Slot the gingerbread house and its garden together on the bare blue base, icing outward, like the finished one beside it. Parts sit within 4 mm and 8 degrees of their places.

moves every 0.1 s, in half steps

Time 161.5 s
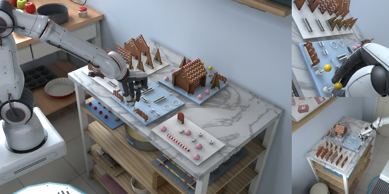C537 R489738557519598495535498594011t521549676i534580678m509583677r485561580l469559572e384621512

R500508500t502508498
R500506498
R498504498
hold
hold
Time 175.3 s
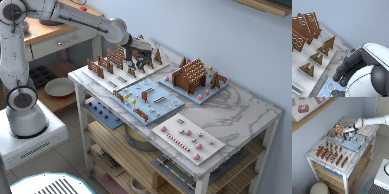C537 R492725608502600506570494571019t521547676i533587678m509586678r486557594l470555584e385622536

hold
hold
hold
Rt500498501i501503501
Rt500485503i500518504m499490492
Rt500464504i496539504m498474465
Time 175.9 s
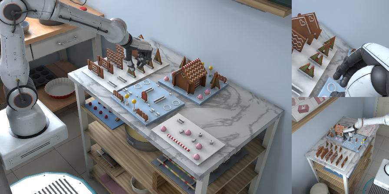C537 R492725608502600507570494571030t521538678i534598681m508580673r486557594l470555584e385622536

Rt500448500i491549499m499478444
Rt501457497i492541495m501490444
Rt500471495i492524494m502499467
Rm501498487
Rm500499493
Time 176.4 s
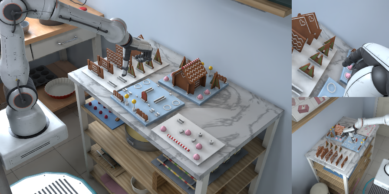C537 R492725608502600507570494571098t521485675i522648676m509560609r486557594l470555584e385622536

hold
hold
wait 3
R502500492t500506502i499495502
R505502483t500512502i499486502
R509502471t500516501i500482502
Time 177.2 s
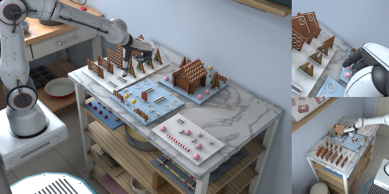C537 R492725607502600507570494571091t521489677i521643678m508561605r486557594l470555584e386622536

R513502462500502500500
R516504453t500509499i500490499
R518506445498502499500t500510500i500489500
R522506440498502499500t500514500i500489500
R523506436t500513500i500487498
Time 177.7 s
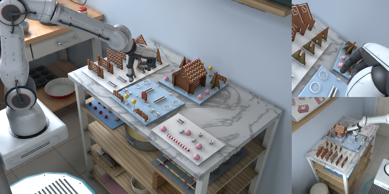C537 R498727593503600506571494570061t521509677i521621678m508561605r486557594l470555584e386622535

R523508436498502499500t500511500i500488493
R523508436498504499500t500509496i500488485
R521508437t500509489i502488481
R521506437498502499500t501510482i502490486
R523506438498502499500t501506486i502491493
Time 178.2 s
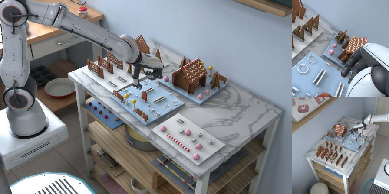C537 R504729576503600506573494568032t522527666i523600658m508561605r486557594l470555584e390622533

R523508436498502499500t501504490i500498498
R521508435498504501500t501505494i500496500
R521506437t501509496i500498500
R523506438498502499500t499500503
R523510438498502499500t500498500
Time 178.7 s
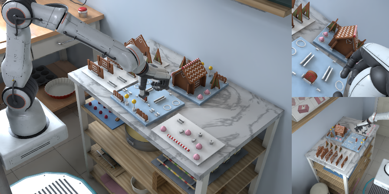C537 R511731559503600505574495567021t523536656i524595656m508561605r486557594l470555584e396623531

R522508440498502499500t501502499
R520508439498502499500t501502497
R520508439t501504499
R519510443498502499500t500503499i500498499
R520512447t501505499i501495499m500501497r500500497l501501497
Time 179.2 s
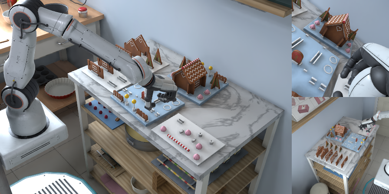C537 R518734542503600504575495566019t524537655i524595656m508561605r486557594l470555584e403625528

R517516451498502499500t500500499i500499500m500501500r499500500l501500500
R516520453498504499500t500502499i500497499m500500499r500500499l500500499
R514522458t500500501i499502501m500500502r500500502l500500502
R512526466
R508530473
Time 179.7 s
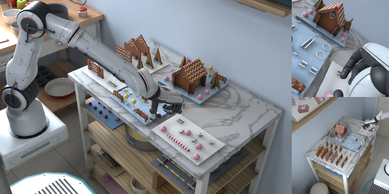C537 R522740530503600504576495564017t524540654i524594657m509562605r486557594l470556584e410628523

R505532483
R502530492
R499522498
R498516499
hold
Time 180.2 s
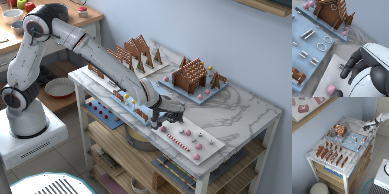C537 R523748527503600503576495564017t524540655i524594657m509562605r486557594l470556585e414630522

hold
R498498501
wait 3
R498498501
hold
R498498501
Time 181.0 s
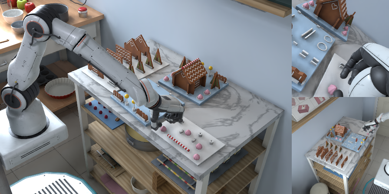C537 R523748527504600503576495564017t524540655i524594657m509562605r486557594l470556585e414630522

hold
hold
R498512501498502499500
R496526501
R496534501
R498530499
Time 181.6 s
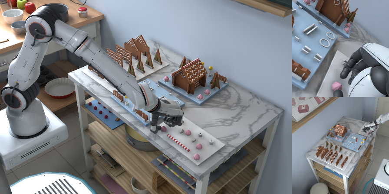C537 R523754527504600502577496564017t524540655i524594657m509562605r486557594l470556585e416631521

R498524499
R500514500
hold
R498500501
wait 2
Rt501505500i501495500
hold
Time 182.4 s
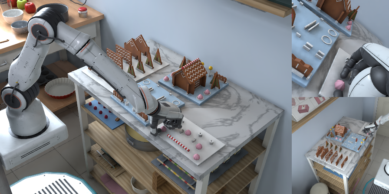C537 R523756527504600502577496564016t524540655i524594657m509562605r486557594l470556585e418632521

Ri500495500
Rt500502500i501495500
R498502499i500495500
Rt500501500i501495500
Rt500499499i500499499
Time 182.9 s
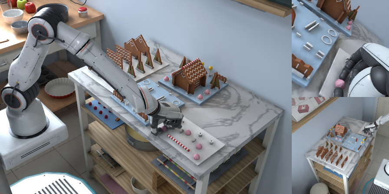C537 R523756527504600502577496564008t525545655i525587657m509562605r486557594l470556585e418632521

R498500499t500501499i500497499m500500497r500501496l501500497
Rm500500495r500500496
Rt500504499i500496499r500500496l501501496
Rm500500495r500500496l501501496
Rm500500496r500500496
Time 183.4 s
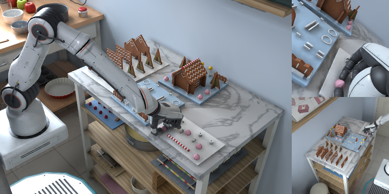C537 R523757527504600502577496564008t525545654i525586656m509562598r486557588l470557579e418632521

Rt500504499m500500496r500500496l500501497
R498494499m500500496r500501496l500501497
R498486501
R498472508m500501497r499501497l500501497
R496458520500498500500
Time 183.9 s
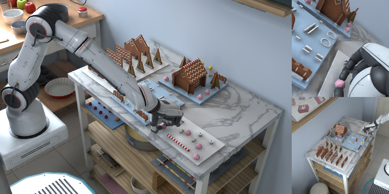C537 R523754528504600502577496564008t525545654i525586657m509562594r486558584l470558576e416631522

R492452541m500501498r499502498
R485458571500496500500
R480466590500496500500
R480474596500496500500
R479478600500496500500
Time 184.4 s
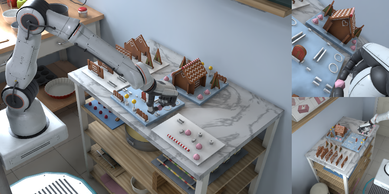C537 R518743550504600502575496566008t525545654i525586657m509563592r485560582l469558574e407627528

R479480600500496500500
R479480598502494501500
R480480596
R479480598502496501500
R479480598502494501500
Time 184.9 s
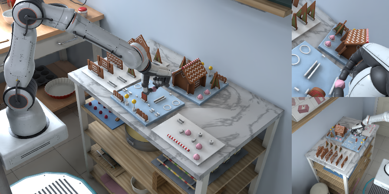C537 R512738578503600502572496569008t525545654i525586657m509563592r485560582l469558574e401625535

R479484598
R480488594501496498500
R481492590501496498500
R483498585502496499500
R484510576502496499500
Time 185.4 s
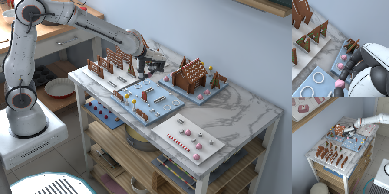C537 R507736603504600502569496572008t525545654i525586657m509563592r485560582l469558574e400625540

R484524566502496501500
R488538553
R494548534
R495548515
R497538503
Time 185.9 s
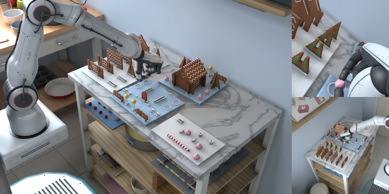C537 R505748614503600502568497573008t525545654i525586657m509563592r485560582l469558574e406627546

R499524498
hold
hold
hold
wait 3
R501498498
